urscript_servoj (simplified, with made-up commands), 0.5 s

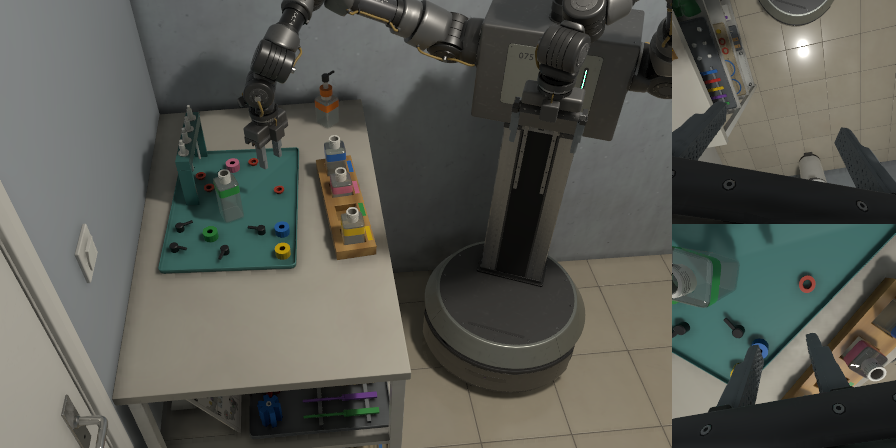R joints -31 123 9 90 -63 28 33, 435 -615 175, 0 1 -100, -97 25 1, 45. L joints 158 -5 -137 94 -27 64 -162, 457 23 399, 0 0 -100, 0 100 0, 110. Torso joints 742. Base. Camera 1636 48 1289, -65 -27 -71, -35 94 -4
right: servoj([-0.5455, 2.1442, 0.1525, 1.5681, -1.0990, 0.4954, 0.5769])
right: rq_move(152)
left: servoj([2.7519, -0.0878, -2.3830, 1.6407, -0.4739, 1.1100, -2.8317])
left: rq_move(0)
set_torso([0.742])
set_base([0.000, 0.000, 0.0000])

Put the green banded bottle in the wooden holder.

right: servoj([-0.9065, 2.3326, 0.0582, 0.8911, -0.9876, 0.9462, 0.2751])
left: servoj([2.7524, -0.0882, -2.3821, 1.6408, -0.4741, 1.1111, -2.8310])
set_base([0.000, 0.000, 0.0002])
